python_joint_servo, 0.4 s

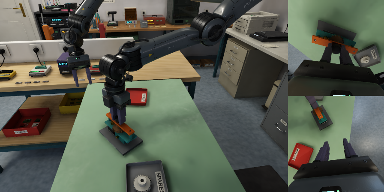R joints 81 37 -127 62 -13 35 -116, 622 -232 1018, 18 61 -77, 96 -28 0, 46. L joints 42 -19 -14 37 28 -80 6, 605 25 966, 1 0 -100, -19 98 0, 28. Torso joints 633. Base. Camera 854 489 1401, -53 -65 -54, -77 63 -1
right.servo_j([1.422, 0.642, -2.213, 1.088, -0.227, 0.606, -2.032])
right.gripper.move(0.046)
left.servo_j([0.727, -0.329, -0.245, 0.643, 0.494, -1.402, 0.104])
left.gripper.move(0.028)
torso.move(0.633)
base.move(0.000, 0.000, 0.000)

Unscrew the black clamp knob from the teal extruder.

right.servo_j([1.421, 0.642, -2.213, 1.089, -0.227, 0.605, -2.032])
left.servo_j([0.739, -0.343, -0.221, 0.621, 0.561, -1.394, 0.895])
left.gripper.move(0.000)
